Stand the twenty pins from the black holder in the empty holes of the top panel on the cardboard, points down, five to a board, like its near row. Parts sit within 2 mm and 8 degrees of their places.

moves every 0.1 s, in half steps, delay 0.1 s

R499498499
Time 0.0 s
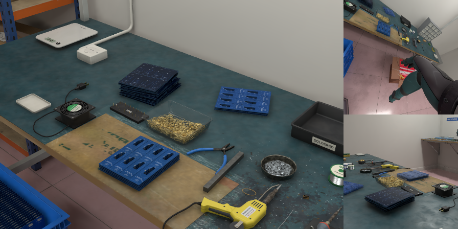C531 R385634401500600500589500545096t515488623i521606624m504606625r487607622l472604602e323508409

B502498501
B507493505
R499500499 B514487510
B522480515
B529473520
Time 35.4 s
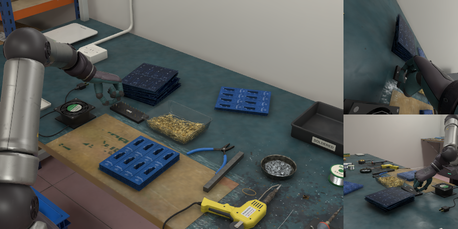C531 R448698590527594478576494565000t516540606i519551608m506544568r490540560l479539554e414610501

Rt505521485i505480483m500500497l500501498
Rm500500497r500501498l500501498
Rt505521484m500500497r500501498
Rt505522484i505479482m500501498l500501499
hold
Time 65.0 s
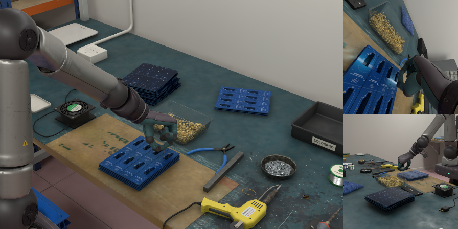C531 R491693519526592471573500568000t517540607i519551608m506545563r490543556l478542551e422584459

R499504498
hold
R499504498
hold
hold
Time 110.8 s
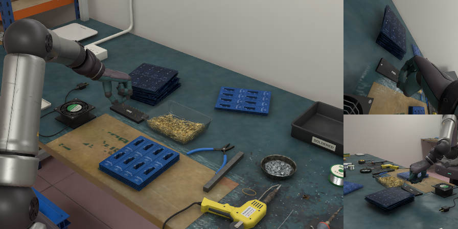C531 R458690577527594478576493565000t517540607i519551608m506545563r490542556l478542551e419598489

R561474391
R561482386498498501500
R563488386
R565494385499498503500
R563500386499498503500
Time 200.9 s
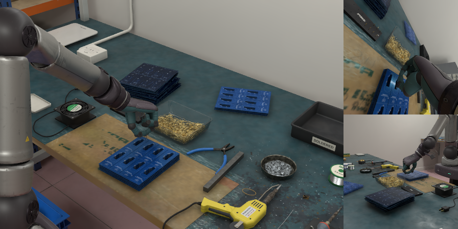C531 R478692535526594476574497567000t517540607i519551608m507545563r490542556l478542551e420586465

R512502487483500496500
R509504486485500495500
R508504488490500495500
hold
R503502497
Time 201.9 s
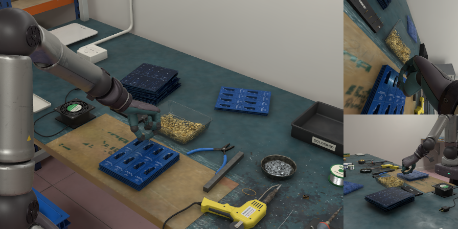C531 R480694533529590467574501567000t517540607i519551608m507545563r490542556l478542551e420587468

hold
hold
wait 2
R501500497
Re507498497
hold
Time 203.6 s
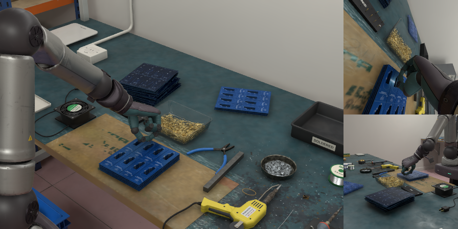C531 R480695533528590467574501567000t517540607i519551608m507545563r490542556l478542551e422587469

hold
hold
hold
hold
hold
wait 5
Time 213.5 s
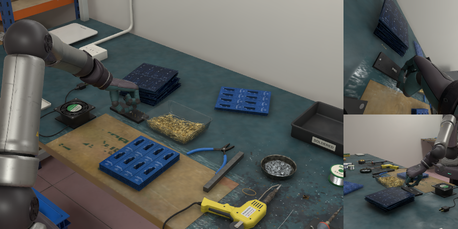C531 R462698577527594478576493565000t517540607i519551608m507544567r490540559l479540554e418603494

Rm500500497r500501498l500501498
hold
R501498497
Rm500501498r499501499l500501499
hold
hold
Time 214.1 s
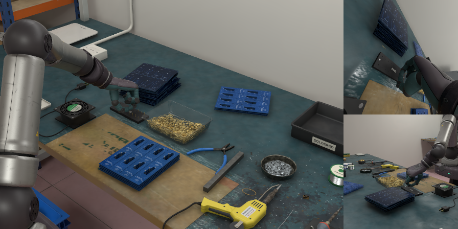C531 R462697577527594478576493565000t517540607i519551608m507545563r490541557l478541551e418602494

R501492497r500501499
R501486497
R502474495
R504466488
R510456470
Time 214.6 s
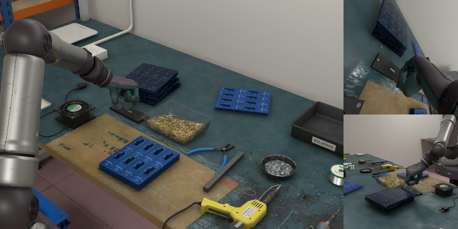C531 R462695577527594478576493565000t518540606i519550607m507545562r490542556l478541551e418601492

R517454450500498500500t503519486i504484487m500500501r500501500
R527456425499498503500
R534462405499496503500t503520486l500500501
R542474392i504483487
R542484387498498501500
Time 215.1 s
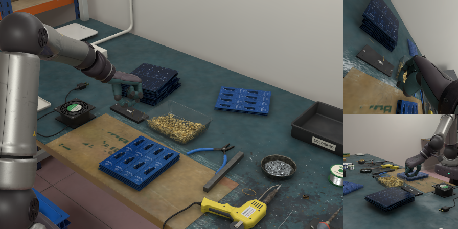C531 R467686563526594478575494566000t518541606i519550607m507545563r490543556l478541551e419591477

R542498385498498501500i504484487
R541510390496498501500t502516490i503487490m500501498r500501498l500501498
R536520405t501511492i502491493m500501497
R529528425499498503500t501507495i502494496r500501498
R517530450t500503497i501498498m500501497r499501498l500501498
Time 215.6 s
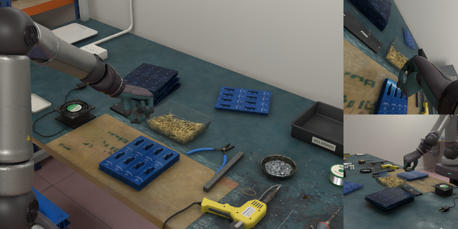C531 R476687541526594477574496567000t518541606i520550607m507546561r490544555l478542550e419585465

R510526470t500500499i499501500m499500500r499500499l500500499
R503516486t500500499m500499504r500499502l501499502
Rm500498506r500498504l501498504
Rm500499506r500498505l501498504
Ri500499499l501499503
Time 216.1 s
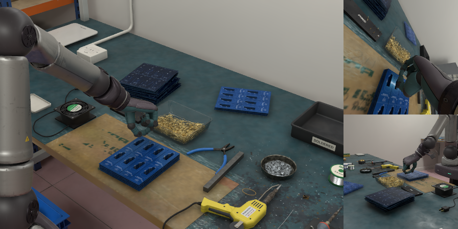C531 R477692536525594478573496568000t517540606i520552607m507544565r490542558l478541552e419585464

Rm500500502r500500502
Rm500500501l501500501
Rr500500501
Rm500500501l500500501
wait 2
R503496492499500496500
R508494486496500495500l501500500
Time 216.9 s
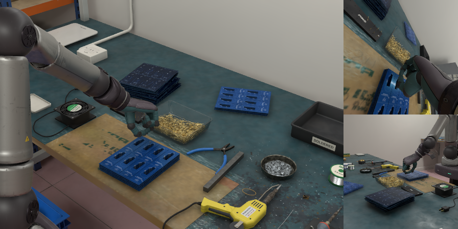C531 R478692536526594477574496568000t517540606i520552607m507544568r490542560l478540555e419585464

R513498478495502491500
R515504473494502490500t501502500i500498500
R510512477496502489500e501502508
R505512485496500491500t500502499
R502510493
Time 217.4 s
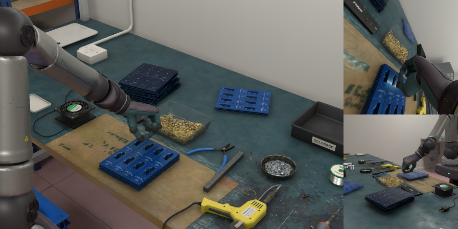C531 R480693531533591473574493567000t517540606i520551608m507544568r490542560l479540555e419586465

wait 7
R501500497
hold
hold
R499500498
hold
hold
hold
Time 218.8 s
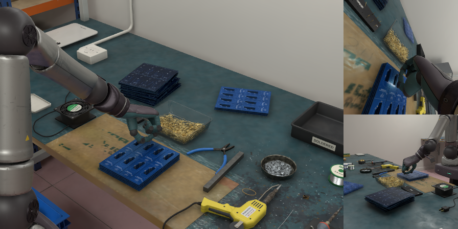C531 R480694531533590473574493567000t517540606i520551608m507544568r490542560l479540555e419586466

R501500497
hold
hold
hold
R499500496
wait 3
R501500497
hold
hold
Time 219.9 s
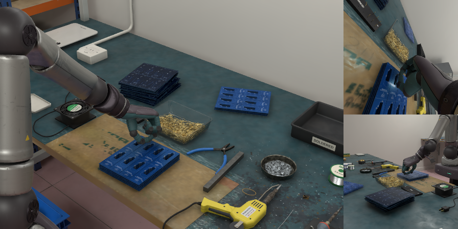C531 R480695531533590473574493567000t517540606i520551608m507544568r490542560l479540555e419586467

R499500498
hold
hold
hold
R501500497
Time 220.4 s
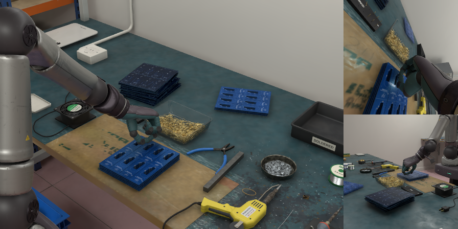C531 R480695531533590473574493567000t517540606i520551608m507544568r490542560l479540555e419586467

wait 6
R499500498
R499502498
hold
hold
hold
hold
hold
R501500497
R501502497
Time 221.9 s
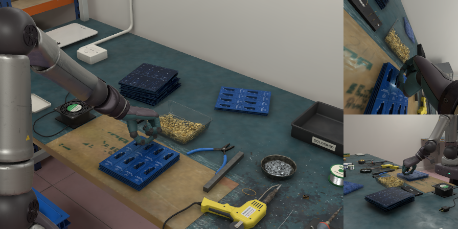C531 R480695531533590473574493567000t517540606i520551608m507544568r490542560l479540555e419586467

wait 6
R499500498
hold
hold
hold
hold
hold
R501500497
R501502497
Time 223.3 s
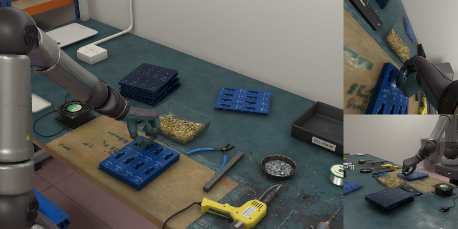C531 R480696531533590473574493567000t517540606i520551608m507544568r490542560l479540555e419587468

hold
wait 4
R499500496
R499502496
hold
hold
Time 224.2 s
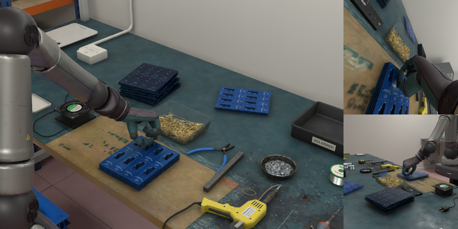C531 R480697531533590473574493567000t517540606i520551608m507544568r490542560l479540555e419587468

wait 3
R501490497t500501499i500500499m500499501r500500501l500500501
R500482500t501497500i500504500m500499503r500500502l500500502
R500472504t500493501i499509501m500499505r500500503l501498503
R498468511t500492501i499510501m500500505l501499504
R494462528503502501500t500495500i498506500r500500502
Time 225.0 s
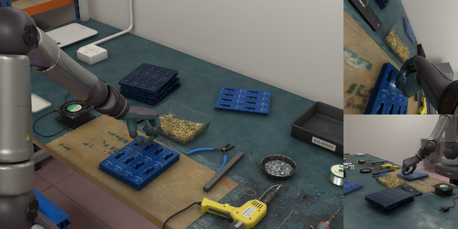C531 R480693532533590473574493567002t517534606i519559608m507543573r490542563l479539558e419586466

R489458549t500498500r500500502
R482458576503502503500l500500501
R476464595503502503500r500499501
R474472604503502503500
R473480609503502503500t500501500r500499501
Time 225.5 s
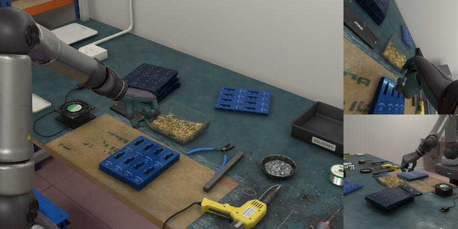C531 R477686546531591474575493566005t517532606i518561608m507543574r490541565l479539560e420588472

R474490611505500502500
R474502611506500504500
R476518606
R478534599503502503500
R483548577505502502500
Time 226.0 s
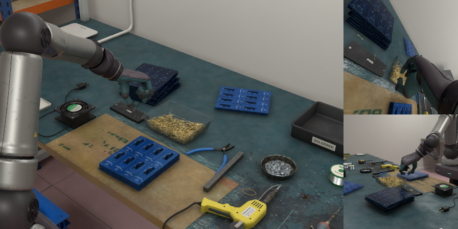C531 R471686571529593476575493565005t517533606i518561608m507543574r490540566l479539560e421598488

R488554552
R495546526
R497536510503500501500
R499524503
R499518498
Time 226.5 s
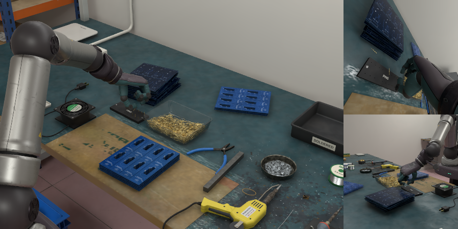C531 R469696580527594478576493565005t517533606i518561608m507543574r490540566l479539560e421605496

R499510498
hold
R499500498
hold
hold
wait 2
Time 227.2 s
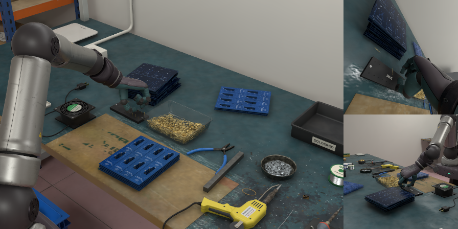C531 R469698580527594478576493565005t517533606i518561608m507543574r490540566l479539560e421605496

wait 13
R501496497
hold
hold
hold
hold
R499500498
hold
hold
hold
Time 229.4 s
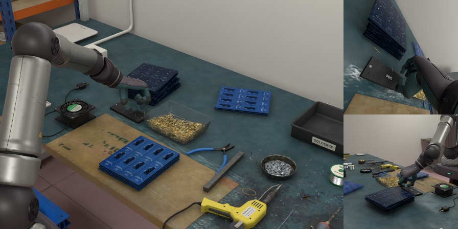C531 R469698580527594478576493565005t517533606i518561608m507543574r490540566l479539560e421605496

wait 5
Rt500504500i500496500
hold
Ri500496500
Rt500502500i500495500
hold
Rt500497500i501495500
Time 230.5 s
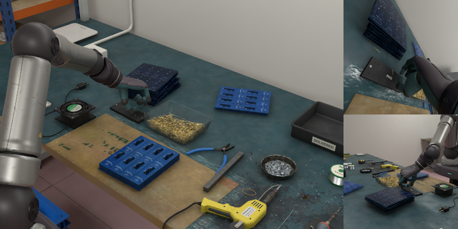C531 R469698580527594478576493565000t517537607i519556608m507543574r490540566l479539560e421605496

Rt500500499i500498499
Rt501508495i502492495m500500498r500500498l500500498
Rt500504500i500499500m499500500r500499500l501500500
Rt500503501i500499501r500500501
Rt500503501r500500501l500500501
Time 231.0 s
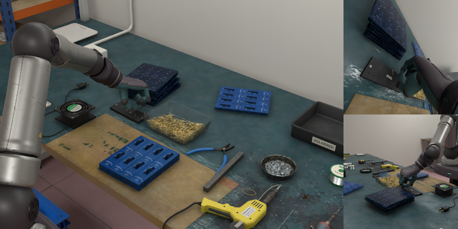C531 R469698580527594478576493565000t517539605i520551607m506543573r490540565l479539559e421605496

Rm500500501
Rt501505497i501493496m500500499r500500499l500500499
Rt501502499i501496498m501500497r500500497l501500497
Rt500501499i500497498m500500498r500500498l501500498
Rt500498500i499503499
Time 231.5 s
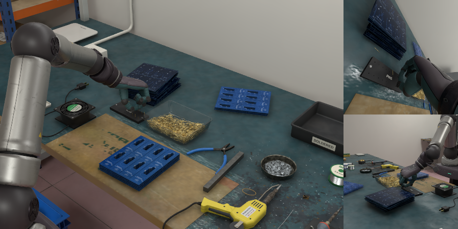C531 R469698580527594478576493565000t517540606i520551608m506543572r490540564l479539558e421605496

Rt500494501i499508500m500500502r500500502l500500502
Rt500493501i499510500
Rt500493501m500500502
Rt500497500
hold
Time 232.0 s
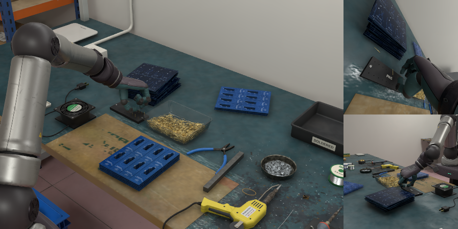C531 R469699580527594478576493565004t517533606i518561608m506543574r490540566l479539560e421605496

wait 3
R499496496
R498490494
R496490495
hold
R499496498
hold
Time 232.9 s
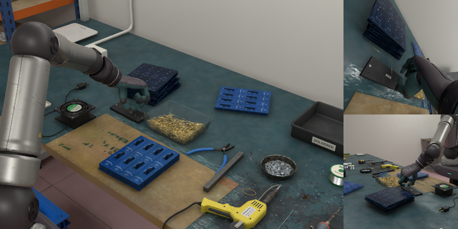C531 R468697580527594478576493565005t517533606i518562608m506543574r490540566l479539560e421605496

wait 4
R501504497
R502508499
R504508499
hold
hold
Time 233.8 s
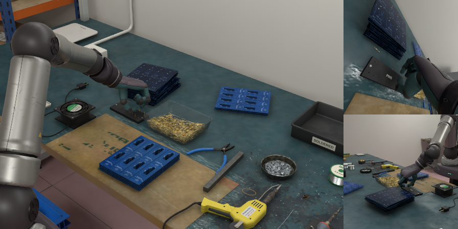C531 R469699580527594478576493565005t517533606i518562608m506543574r490540566l479539560e421605496

hold
R499498498
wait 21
R501496497
hold
hold
R499498498
hold
hold
hold
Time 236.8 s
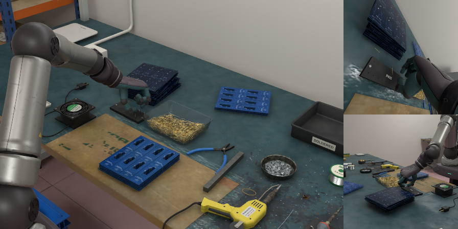C531 R469698580527594478576493565005t517533606i518562608m506543574r490540566l479539560e421605496

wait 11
Rt500505500i500496500
hold
Ri500496500
Ri500496500
Ri500496500
Rt500496500i500496500
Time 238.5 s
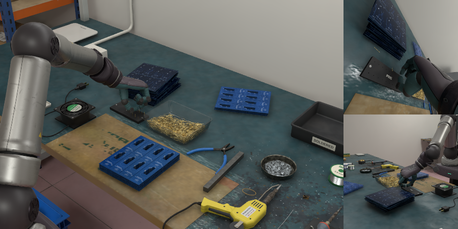C531 R469698580527594478576493565000t517538606i518557608m506543574r490540566l479539560e421605496

Ri500495500
Rt501504497i501495497m500500499r500500499l500500499
Rt500504500i500498499m500501500r500500501l500501500
Rl500500501
Rt500503501i500500501m500500501r500500501l500500501
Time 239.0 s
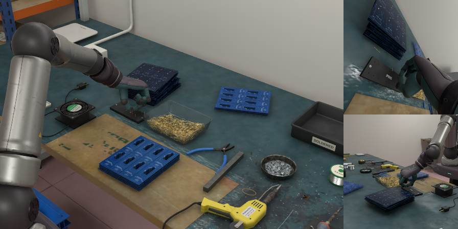C531 R469698580527594478576493565000t517539606i519552607m506544574r490540566l479539560e421605496

Rt500504500
Rt500503500i500500499
Rt501508495i502491495m500500498r500500498l501500498
Rt501505497i501493497m500500497r500500497l501500497
Rt501505497i501493497m500500497r500500497
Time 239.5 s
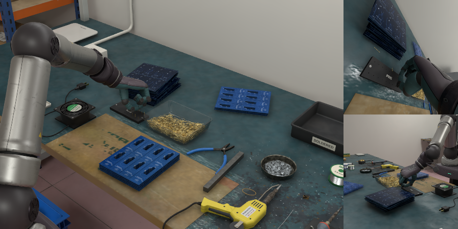C531 R469698580527594478576493565000t517541606i519552608m506543573r490540566l479539559e421605496

Rt502514491i503487491m500500497r500500497l501500497
Rt504521484i505481484m500500497r500500497
Ri505480484m500500497r500500497l500500498
Rt504522484m500500497r500500497l500500498
Rm500500497r500500497l500500498
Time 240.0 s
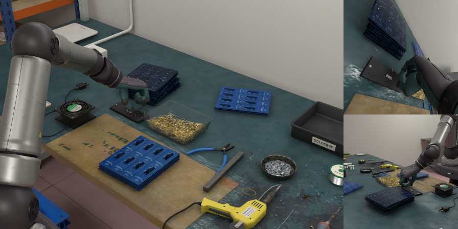C531 R469698580527594478576493565000t518540607i519551608m507543568r490540561l479539555e421605496

Rt504522483m500500497l500501498
hold
Ri505480483m500501498r500501498l500501498
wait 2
R501496497m500501498r499501499l500501499
R501492497
hold
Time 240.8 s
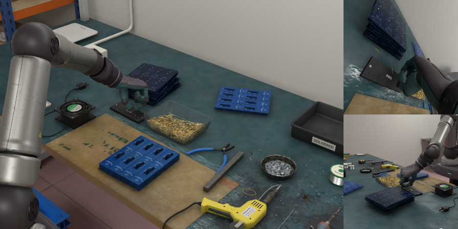C531 R469698580527594478576493565000t518540607i519551608m507545563r490541557l478541551e421605496

Rr500502499
hold
hold
R499492498
R499484498
R500474496
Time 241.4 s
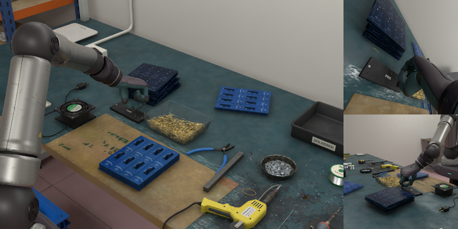C531 R469697580527594478576493565000t518540607i519551608m507545562r490543556l478541551e421604496

R503464490
R506454472
R510446449498498501500
R516450419e509448428
R521458398499498503500t503520485i504483486m500500501
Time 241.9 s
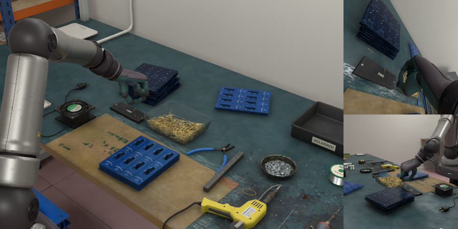C531 R470688575527594478576493565000t518541606i519550607m507545562r490543556l478541551e421598487

R524472384499498503500
R524486377499498503500i504482486r500500501
R525500375
R524512379496498501500
R520524396t503519487i504484488m500500499r500501499l500501500
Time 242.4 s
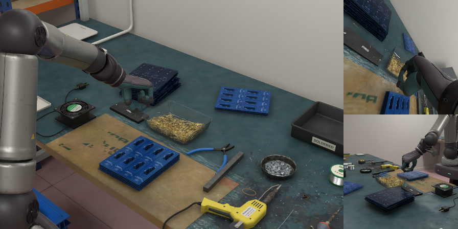C531 R476685547526594478575495566000t518541606i519550607m507545563r490543557l478541551e421587468

R516530419t502514490i503488491m500501497r500501498l500501498
R511532446499500503500t501510493i502492494
R506528470t501505496i502496497m500501497r499501498l500501498
R503518486t500501498i501500499r499501498
Rt500500499i500501500m500499502r500500501l500499502
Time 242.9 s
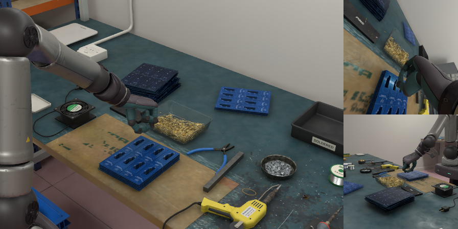C531 R478691536525594477574497567000t518541606i521551607m507546559r490544554l478543549e420586464

Rt500500499m500498505r500499503l501498504
Rm500498506r500498504l501498504
Ri500499499m500499505r500498504l501499503
Rt501505497i501496497m500500504r500499503l501499503
Rt502513492i503488492
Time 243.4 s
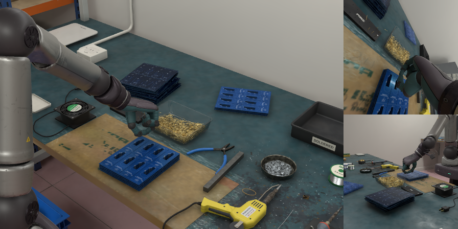C531 R478692536525594477574497567000t518540605i520552607m507544566r490542559l478541553e421586464

Rt501509495i501492495m500500497r500501497l500501498
Rt501504498i501497499m500500497r500501497l500501498
Rt501500500i500501501m500500497l500501498
Rt500499500i500501501
Ri500501500m500500501r500500501
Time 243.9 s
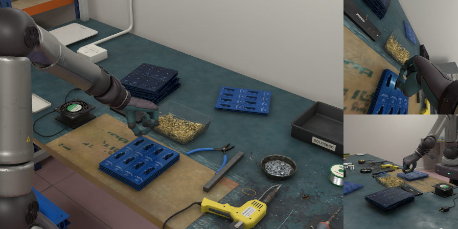C531 R478692536525594476574497567000t518540605i520552607m507544564r490542557l478541552e421586464

R501496497t500498500i500503500m500500503r500500502l501500501
R499492498t500494501i500508501m500500506r500498504l500500503
R499482503t500492501i498510501m499500506r500497505l500499504
R495472510m499500506r500498506l501498506
R488464530502500499500t500497500i499503500m500499505l501498504
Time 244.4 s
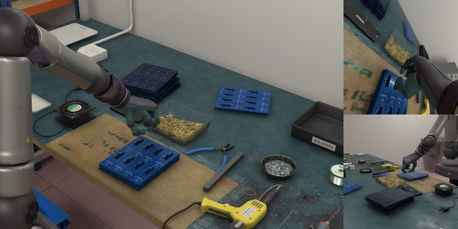C531 R478689537525594477574497567006t517532606i519562608m506544571r490540563l478540556e420585463

R481462550m500500502l501499503
R472468577501502497500m500500501r500501501
R466478597501502497500t500501500l500500501
R462492607501502497500i500499500m500500501
R461506609
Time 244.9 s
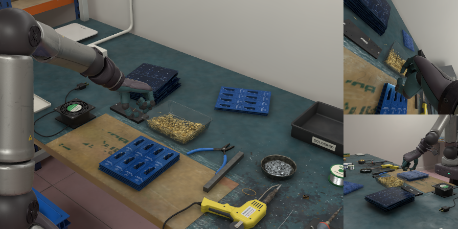C531 R472683553526594477575495566006t517532606i518563608m506544574r490541566l479539560e420588472

R461524605502502499500
R465538597504502499500
R473552575
R481556552
R490550525
